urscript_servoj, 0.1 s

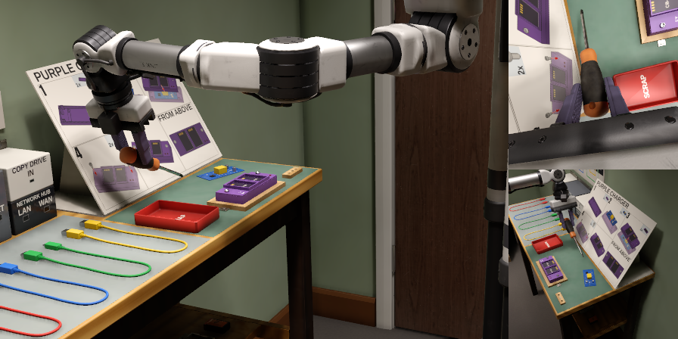R joints -55 90 87 81 70 90 82, 790 77 106, -11 -34 -93, -95 31 0, 33. Torso joints 615. Camera 292 1515 518, 18 -94 -29, -98 -18 -5
servoj([-0.9642, 1.5698, 1.5185, 1.4085, 1.2186, 1.5689, 1.4322])
rq_move(178)
set_torso([0.615])

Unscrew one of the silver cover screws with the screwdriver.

servoj([-0.9058, 1.7641, 1.5681, 1.6312, 1.3689, 1.5555, 1.1602])
rq_move(184)
